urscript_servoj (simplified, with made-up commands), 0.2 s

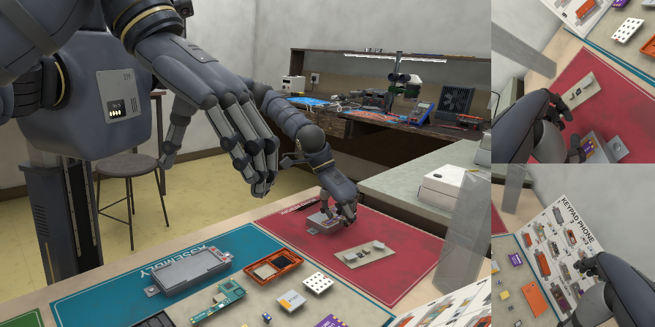R joints 73 62 -39 112 69 -98 38, 519 -322 1115, 0 0 -100, 100 0 0, 96, tips 15 -12 123, 21 106 124, 4 106 125, -13 107 122, -28 104 102. L joints 73 38 -89 87 53 -48 23, 637 151 826, 9 14 -99, -83 56 0, 11, tips 18 -29 106, 17 -66 108, 7 -43 74, -10 -40 66, -22 -39 60. Torso joints 662. Base. Camera 661 -616 1242, -32 88 -35, 93 36 4
right: servoj([1.2670, 1.0839, -0.6818, 1.9558, 1.2058, -1.7132, 0.6573])
right: rq_move(0)
right: set_thumb([0.015, -0.012, 0.123])
right: set_index([0.021, 0.106, 0.124])
right: set_middle([0.004, 0.106, 0.125])
right: set_ring([-0.013, 0.107, 0.122])
right: set_little([-0.028, 0.104, 0.102])
left: servoj([1.2695, 0.6663, -1.5563, 1.5169, 0.9327, -0.8310, 0.4070])
left: rq_move(227)
left: set_thumb([0.018, -0.029, 0.106])
left: set_index([0.017, -0.066, 0.108])
left: set_middle([0.007, -0.043, 0.074])
left: set_ring([-0.010, -0.040, 0.066])
left: set_little([-0.022, -0.039, 0.060])
set_torso([0.662])
set_base([0.000, 0.000, 0.0000])

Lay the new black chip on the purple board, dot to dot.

right: servoj([1.2669, 1.0843, -0.6813, 1.9560, 1.2068, -1.7133, 0.6577])
left: servoj([1.2706, 0.5352, -1.5196, 1.2890, 1.1284, -0.7637, 0.2381])
left: rq_move(226)
left: set_index([0.017, -0.065, 0.108])
left: set_little([-0.021, -0.039, 0.060])
